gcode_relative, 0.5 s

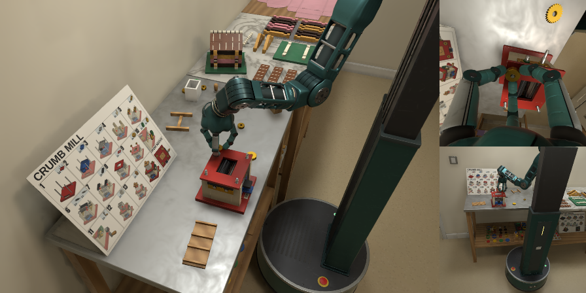R 382 286 993, 0 0 -100, -96 27 0, 27, tips 0 -23 153, 20 11 153, -18 10 152. Base. Camera 95 964 1700, 28 -67 -69, -92 -38 0

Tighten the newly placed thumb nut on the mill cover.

G91 G1 X0.4 Y-0.5 Z0.2 A0.0 B0.1 C41.1 S9.4
M100 (thumb) 0.0 7.9 -0.4
M100 (index) -4.5 -2.9 0.0
M100 (middle) 4.5 -2.1 0.1
